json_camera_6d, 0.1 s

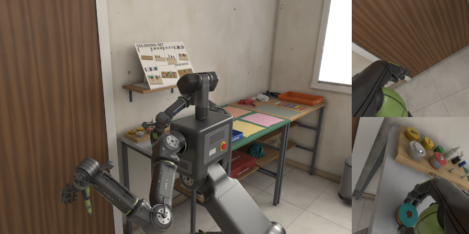R -125 169 1695, 1 95 31, -37 -28 88, 36, tips 15 20 124, 24 71 126, 6 71 125, -10 41 60, -21 41 54. L -359 335 1062, 0 95 31, 75 21 -63, 96, tips 15 12 123, 21 -106 124, 4 -106 125, -13 -107 122, -28 -104 102. Base. Camera 711, 0 -95 -31
{"right": {"position": [-0.125, 0.169, 1.695], "rotation": [-0.928, 0.120, -0.354, -0.373, -0.282, 0.884], "gripper": 0.036, "thumb": [0.015, 0.020, 0.124], "index": [0.024, 0.071, 0.126], "middle": [0.006, 0.071, 0.125], "ring": [-0.010, 0.041, 0.060], "little": [-0.021, 0.041, 0.054]}, "left": {"position": [-0.359, 0.335, 1.062], "rotation": [0.667, -0.233, 0.708, 0.745, 0.207, -0.634], "gripper": 0.096, "thumb": [0.015, 0.012, 0.123], "index": [0.021, -0.106, 0.124], "middle": [0.004, -0.106, 0.125], "ring": [-0.013, -0.107, 0.122], "little": [-0.028, -0.104, 0.102]}, "base": [0.000, 0.000, 0.000]}

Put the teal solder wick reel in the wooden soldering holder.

{"right": {"position": [-0.123, 0.154, 1.696], "rotation": [-0.930, 0.127, -0.344, -0.367, -0.284, 0.886], "gripper": 0.021, "thumb": [0.016, 0.026, 0.124], "index": [0.024, 0.068, 0.125], "middle": [0.006, 0.069, 0.125], "ring": [-0.010, 0.041, 0.060], "little": [-0.021, 0.040, 0.054]}, "left": {"position": [-0.359, 0.335, 1.062], "rotation": [0.667, -0.232, 0.708, 0.745, 0.207, -0.634], "gripper": 0.096, "thumb": [0.015, 0.012, 0.123], "index": [0.021, -0.106, 0.124], "middle": [0.004, -0.106, 0.125], "ring": [-0.013, -0.107, 0.122], "little": [-0.028, -0.104, 0.102]}, "base": [0.000, 0.000, 0.000]}
